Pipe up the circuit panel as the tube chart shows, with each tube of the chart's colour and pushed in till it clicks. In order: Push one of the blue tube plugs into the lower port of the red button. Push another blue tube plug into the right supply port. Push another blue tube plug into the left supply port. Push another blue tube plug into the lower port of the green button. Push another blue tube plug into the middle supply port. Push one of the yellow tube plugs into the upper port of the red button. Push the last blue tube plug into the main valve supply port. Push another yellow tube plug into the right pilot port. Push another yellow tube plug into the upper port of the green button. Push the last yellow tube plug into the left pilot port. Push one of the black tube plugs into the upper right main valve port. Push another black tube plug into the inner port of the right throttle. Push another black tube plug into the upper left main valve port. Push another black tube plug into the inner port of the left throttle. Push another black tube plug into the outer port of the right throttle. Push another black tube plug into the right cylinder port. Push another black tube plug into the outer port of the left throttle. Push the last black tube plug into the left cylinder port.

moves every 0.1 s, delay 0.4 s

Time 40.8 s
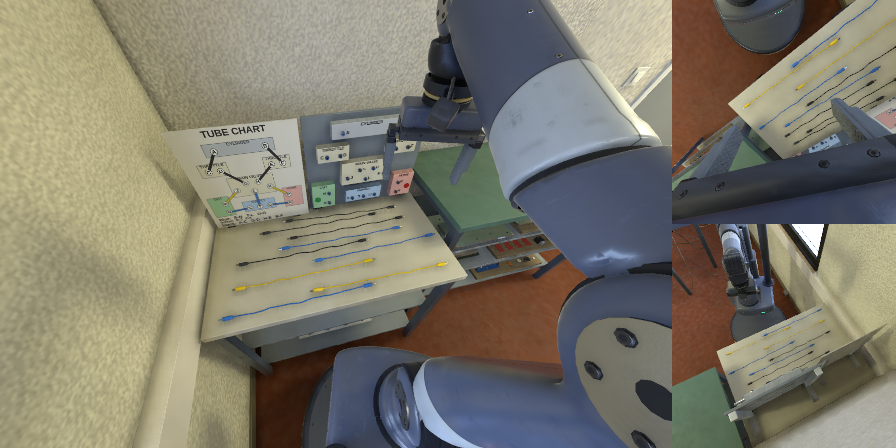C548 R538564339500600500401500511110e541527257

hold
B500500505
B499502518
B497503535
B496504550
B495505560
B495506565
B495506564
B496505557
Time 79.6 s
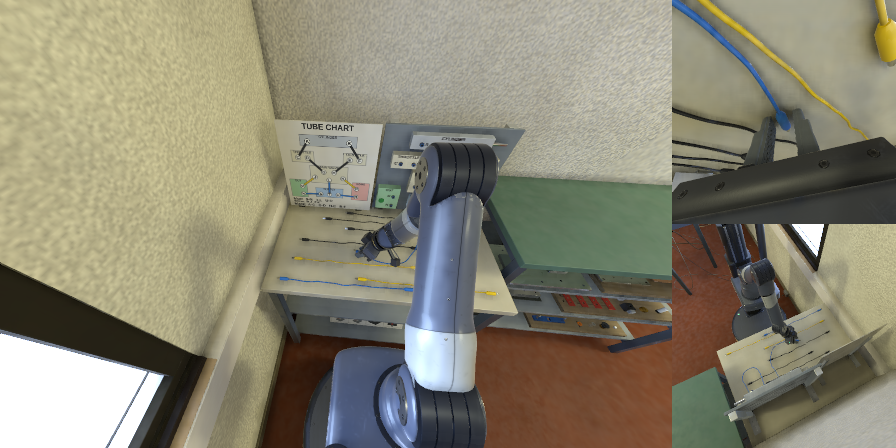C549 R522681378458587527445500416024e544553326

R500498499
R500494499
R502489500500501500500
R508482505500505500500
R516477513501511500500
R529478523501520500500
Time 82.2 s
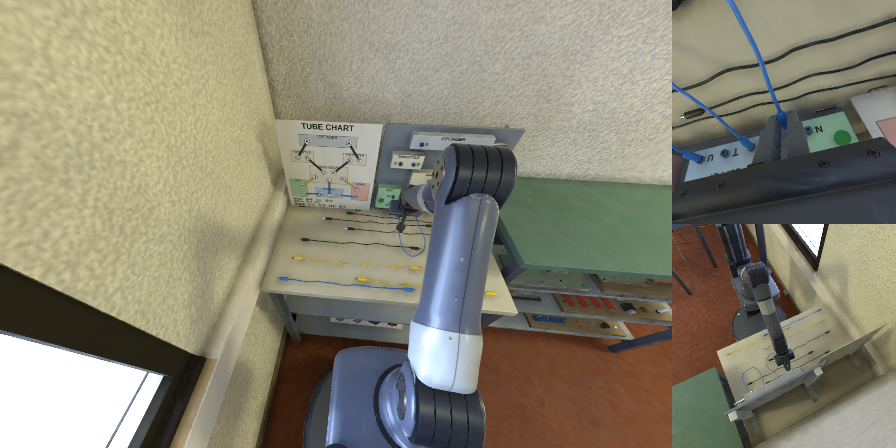C549 R563666414505586550400501509011e551555326

R501499509
R501499509
R501499508
R501499509
R501499512
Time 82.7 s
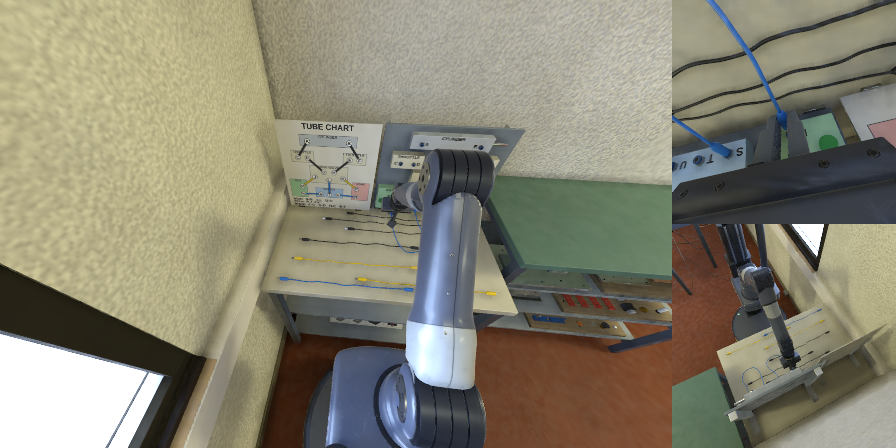C549 R558669420505586550400501509011e548559330

R501498513
R501498515502500500500
hold
hold
R500499502
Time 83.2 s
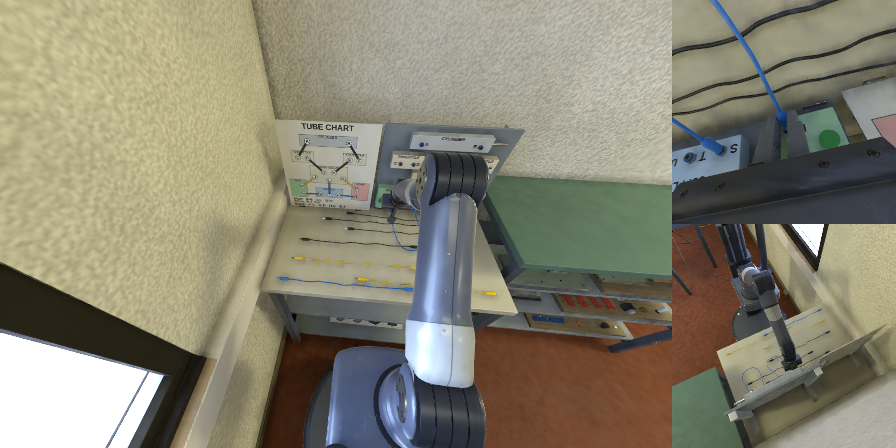C548 R558669425505587548400501509011e548562333

R500499497
R499499496
R499499496
hold
hold
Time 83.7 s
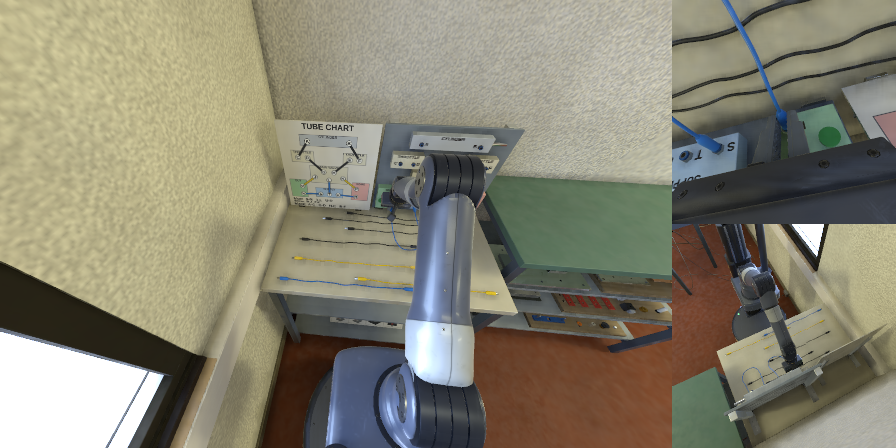C548 R558669426505587548400501509011e548563334

R500499496499500501513
hold
hold
R500499499
R500497498
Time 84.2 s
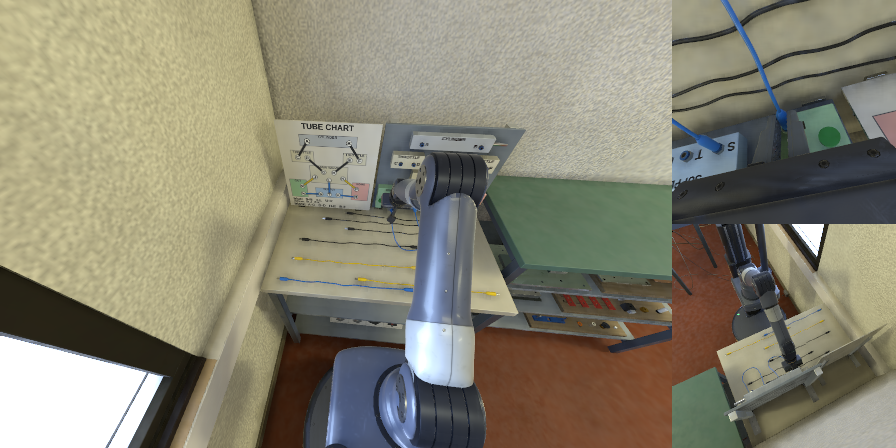C549 R558669425505586550400501509011e548562333

R500493495
R499486488
R498478479
R498471468501502500500
R498467459500507500500
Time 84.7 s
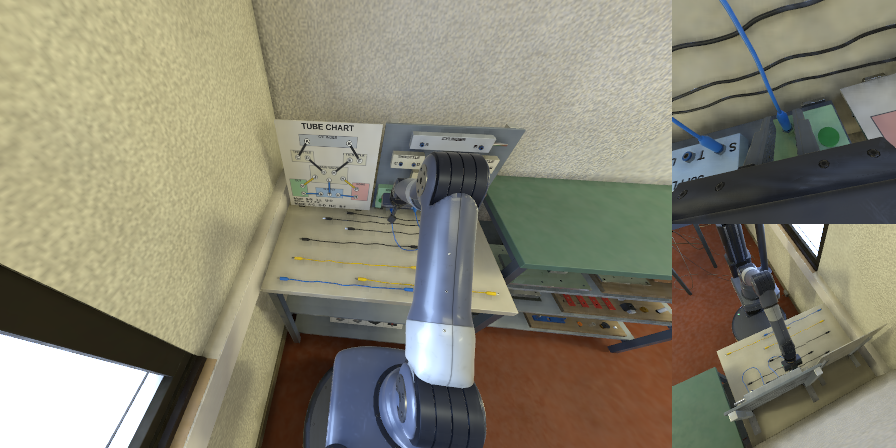C549 R558668424505587549400500509024e548562332

R499461455500513500500
R501456457500519500500
R502460456499524500500
R503473453499529500500
R504492450499532500500
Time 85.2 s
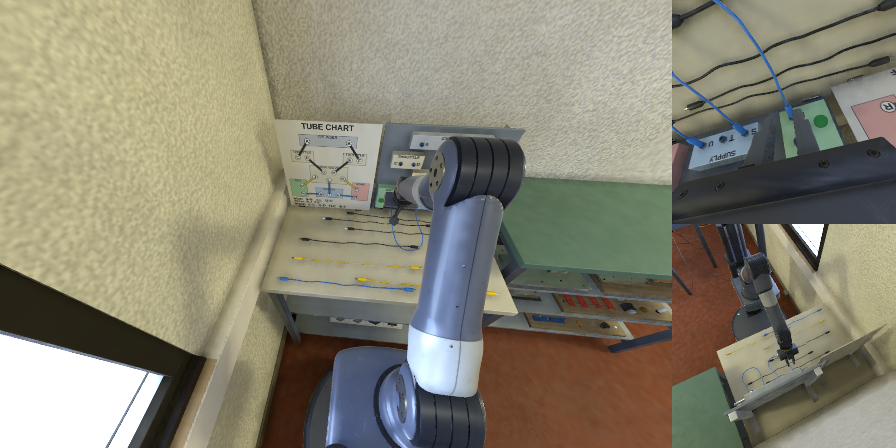C549 R557654409508586550401500516024e547548320

R505508447500534500500
R505521445500536500500
R504530445499536500500
R504534445499535500500
R504535445500535500500
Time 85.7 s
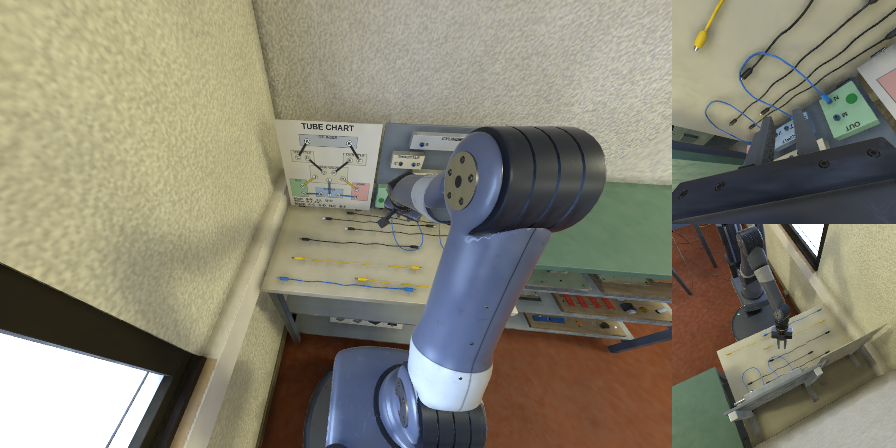C549 R558641384531587539421500562024e541534298

R503532448500533500500
R503529452499530500500
R502523460499525500500
R502516472500518500500
R501509484500511500500
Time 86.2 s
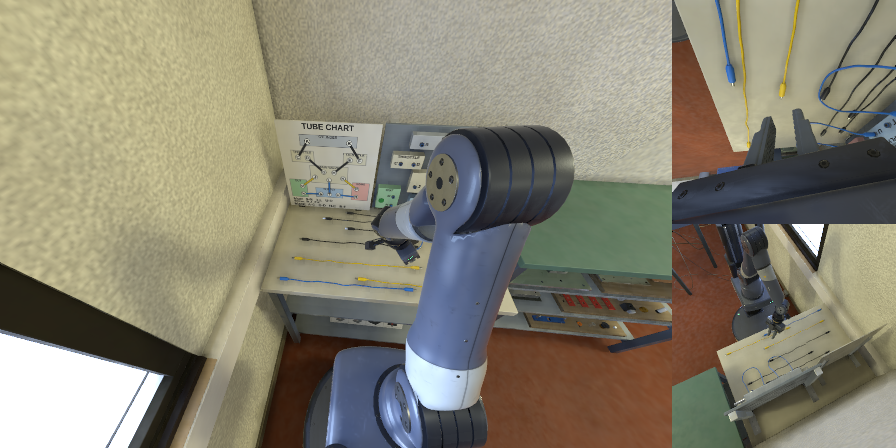C549 R561657355549586513475500597024e537535300

R501503493
hold
hold
hold
hold
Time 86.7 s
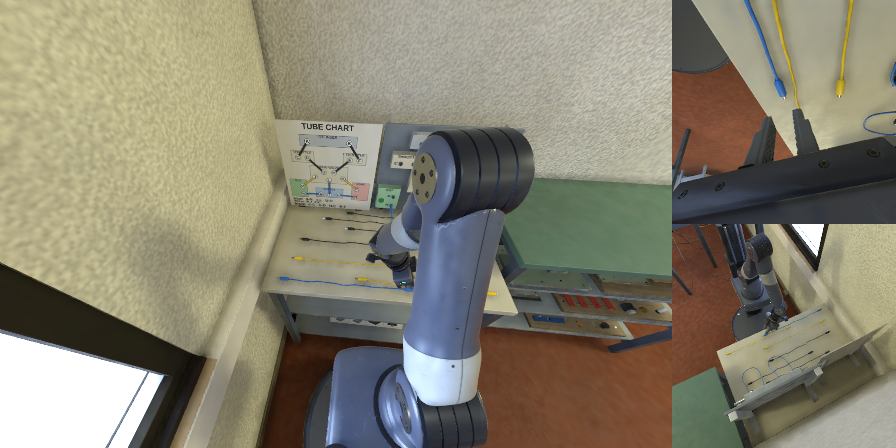C549 R561667339550586495510500600024e536539307

hold
R501500500
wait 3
R501508500
R502516501
R503522501
R502524501
R501522500
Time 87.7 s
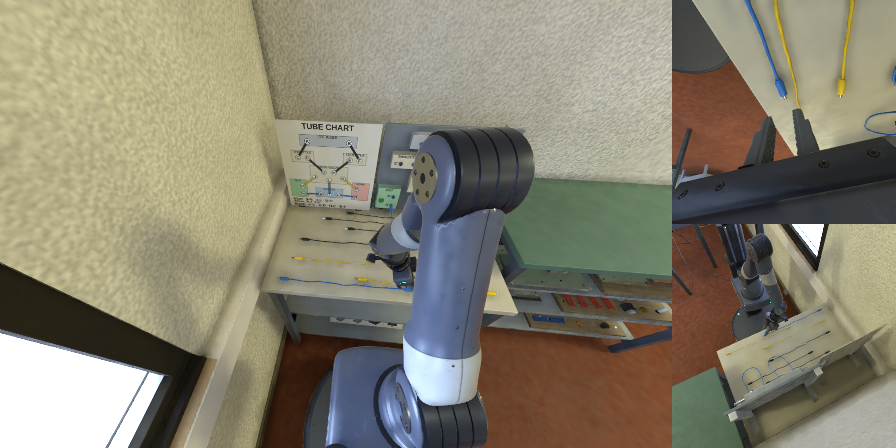C548 R561667339550586495509500600024e536539307

R501517500
R500511500
R500506499
R500505499500500501500
hold
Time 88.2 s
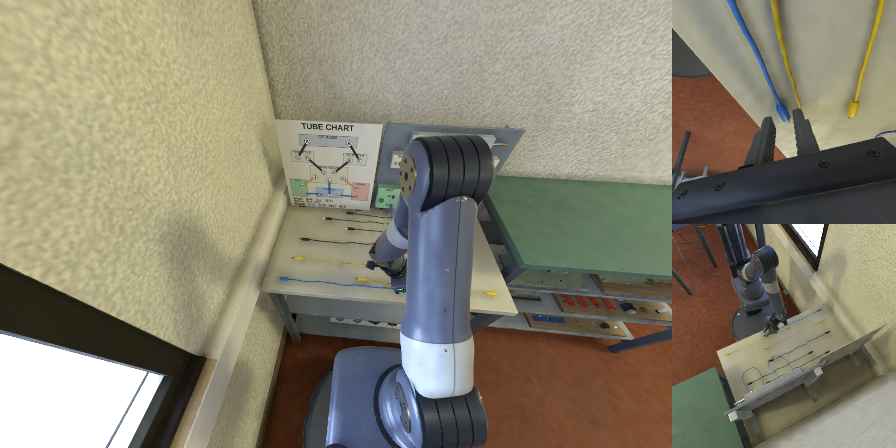C549 R562679340550586495509500600024e535547318

hold
R500502499499500501494
R501500499499500501476
hold
hold
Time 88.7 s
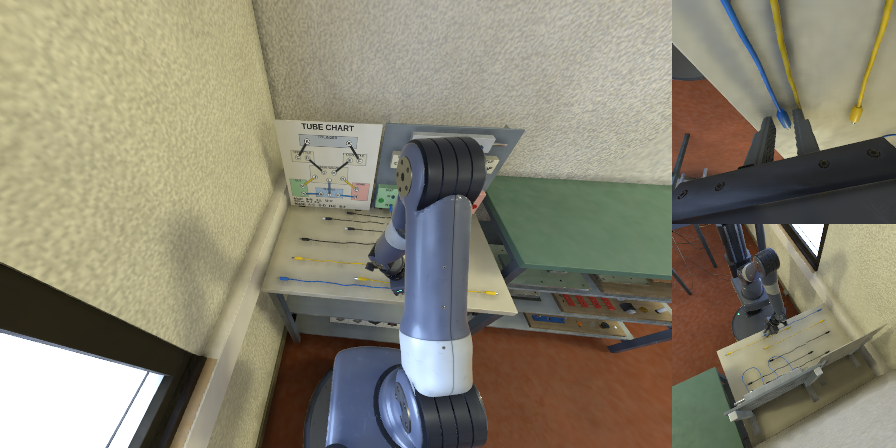C548 R562680340551586496510499600024e535548320

hold
hold
hold
R500500499
R500495499
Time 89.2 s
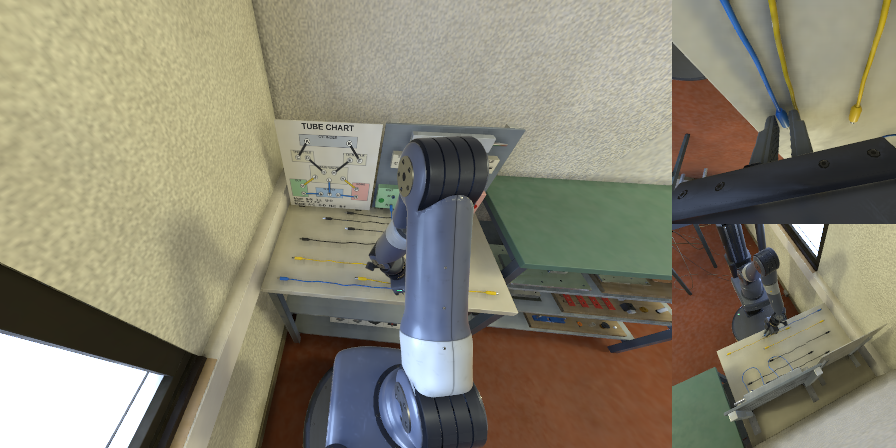C549 R562680340550586496510499600012e535548320

R501489500500499501500
R505479506500495503500
R510471514500490506500
R512473520500487507500
R513478522500486507500
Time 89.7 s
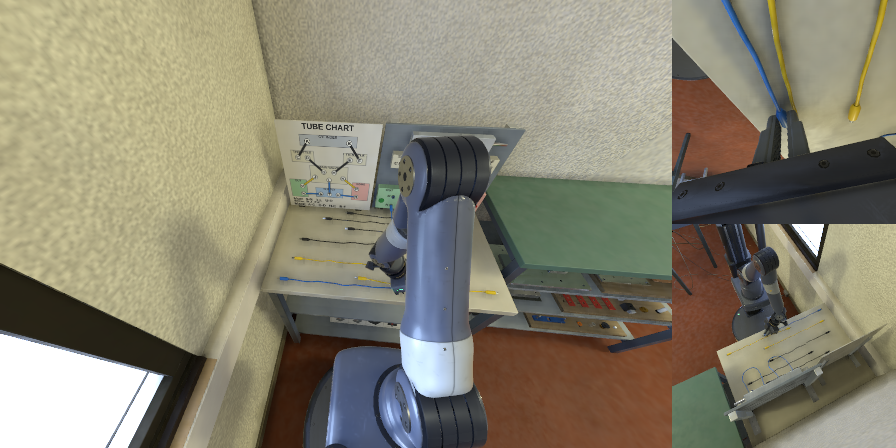C549 R562679340550587495509500600011e535548319

R513482522500486507500
R514483523499485507500
R514487525499484506500
R515491526499482504500
R516493526500482502500
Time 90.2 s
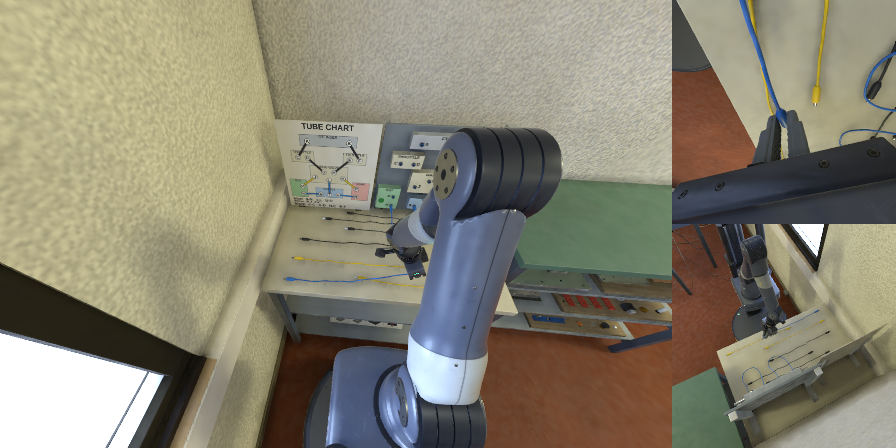C549 R568666349540592504489500599011e542539307

R517493528500481502500
R522496538500475500500
R528499548502468497500
R529503551506466494500
R528504548510468491500
